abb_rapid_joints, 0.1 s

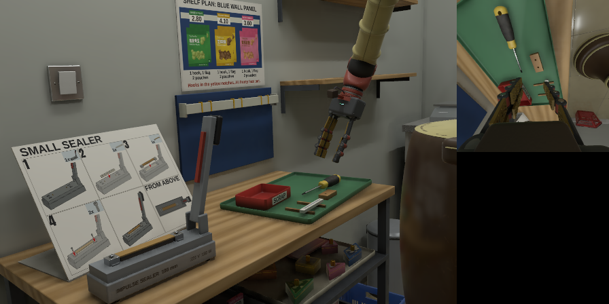R joints 23 53 12 72 30 52 33, 714 -173 142, 8 39 -92, -97 -18 -16, 50. Torso joints 354. Camera -318 636 380, 90 -41 -17, -42 -90 -5
MoveAbsJ [23.2,53.3,11.7,72.1,30.1,51.5,33.5], vmax, fine, tool0;
g_MoveTo 50.2;
Set_torso [353.9];

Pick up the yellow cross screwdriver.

MoveAbsJ [19.4,57.1,9.6,67.3,19.0,49.4,43.2], vmax, fine, tool0;
